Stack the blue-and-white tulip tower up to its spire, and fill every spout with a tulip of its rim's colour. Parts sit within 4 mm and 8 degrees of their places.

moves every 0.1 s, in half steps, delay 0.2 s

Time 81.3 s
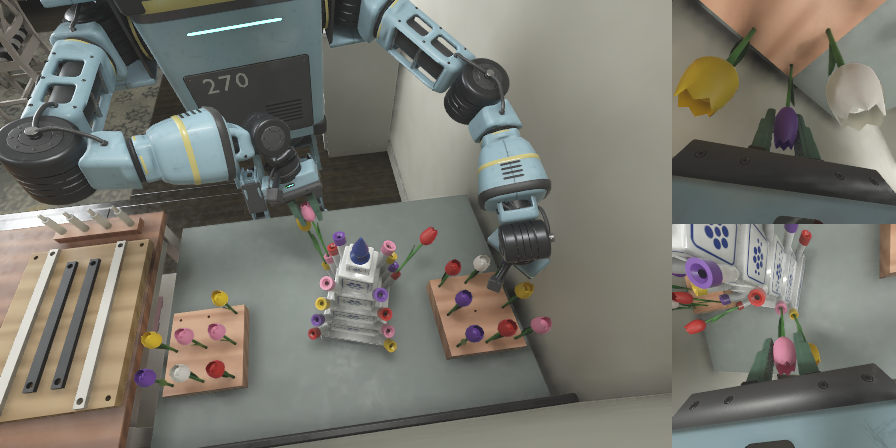C558 R482650349530592473405525480027e397582332 L597678337536589527440500580025e566606395

L500452500
R500498500 L500436500
R496488504 L500420500
R492474508 L498410500
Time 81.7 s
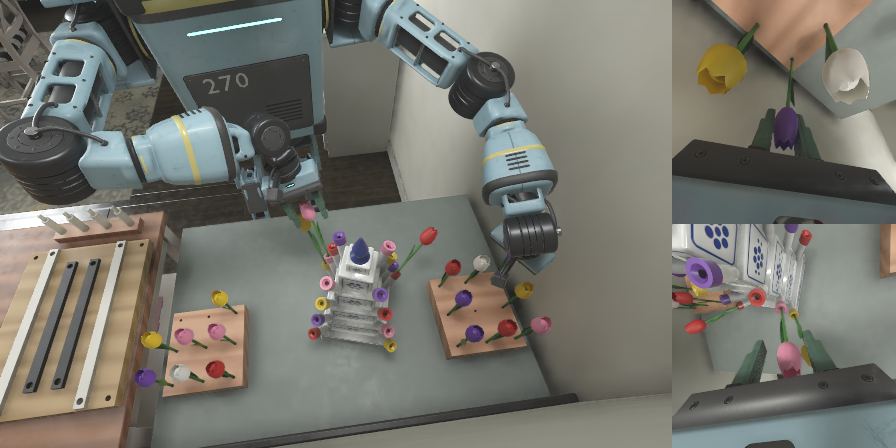C558 R482650349530592473405525480052e397582332 L597669337536589527440500580025e569602397

R486454511 L494402498498500502500
R482436511 L486402493496498504500e514452507
R482426497 L469410485492496508500
R489424478 L447422474485494513500
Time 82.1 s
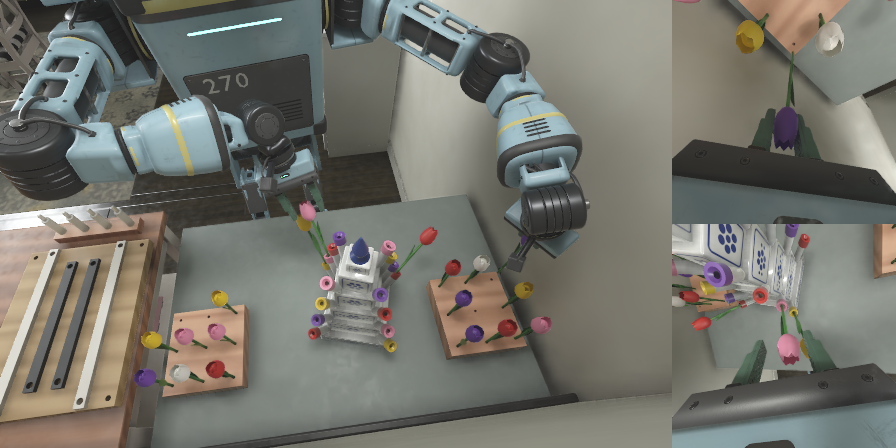C558 R479641351530591473405525480052e394577332 L596648336535590526440500580025e573593399

R498426450e472456503 L423440471481492519500
R505428430e474460505 L407454476481490523500
R509434422e480470503 L400468494485486527500
R509440424e486476503 L395476516489482530500e513504521
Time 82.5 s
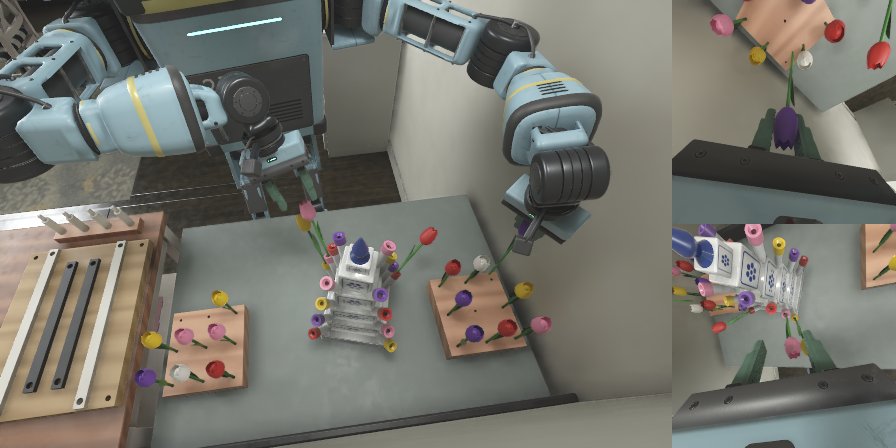C558 R478625342530592474405525480052e388568332 L581635331522596516435502576025e573588399

R508454440 L398486540497478530500e521494531
R505466462 L404488552503478530500e525482537
R503486482 L412504559507480526500e521494533
L422518551509482522500e515510527
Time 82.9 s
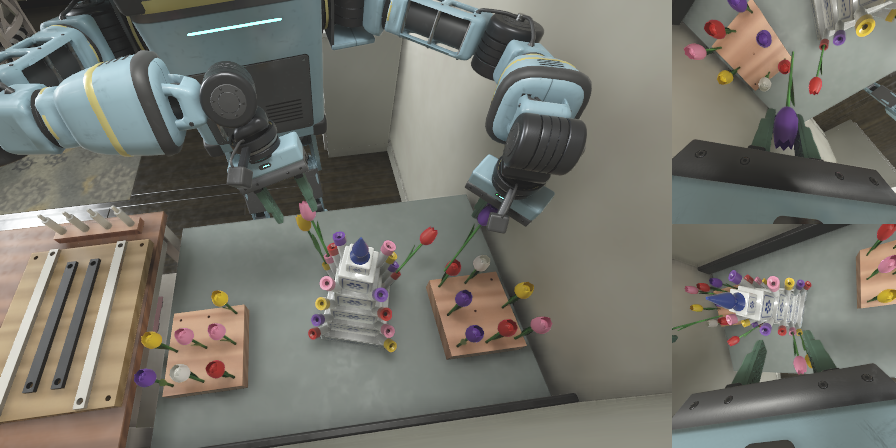C558 R479614329530592474405525479052e386564333 L559630338499599514425490566025e577587405

L439526530507486516500
L456534512506492510500
L474524501
L488514498
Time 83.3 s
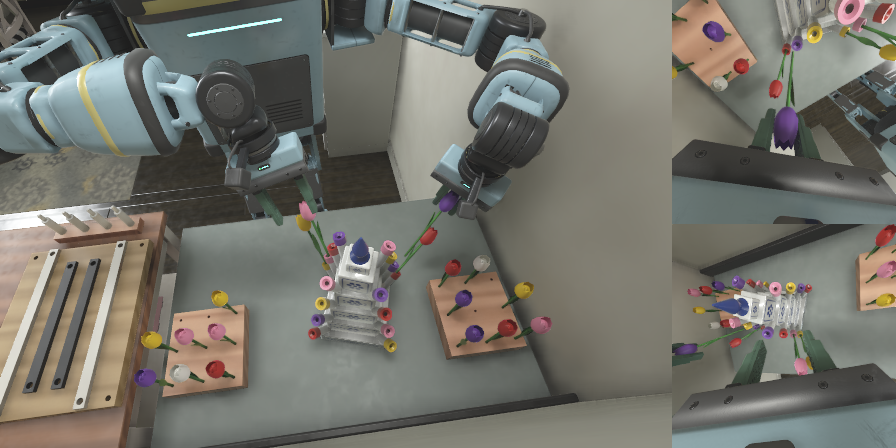C558 R480614328530592474405525480052e386564333 L546635345486597518421478557025e579589408

L496508498
hold
hold
hold
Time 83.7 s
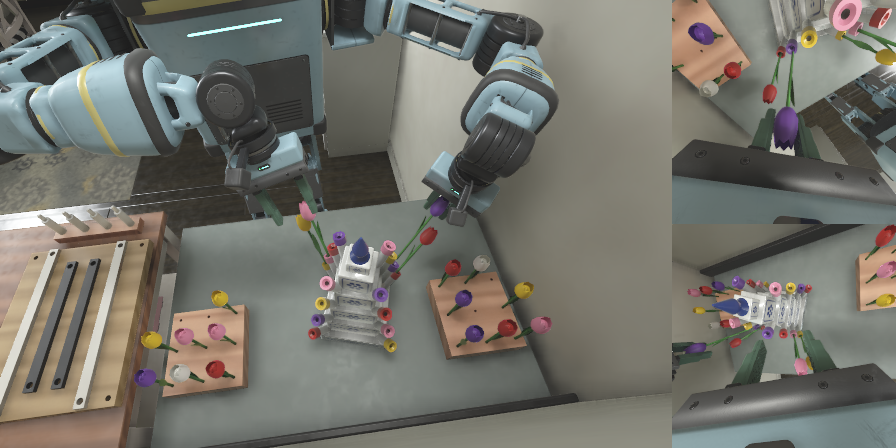C558 R480614328530592474405525480052e386564333 L544637345485597518421478557025e578590407

L502504500498500502500
L502510502
L502520502498498502500
L500526502496498504500
L498530502494498504500
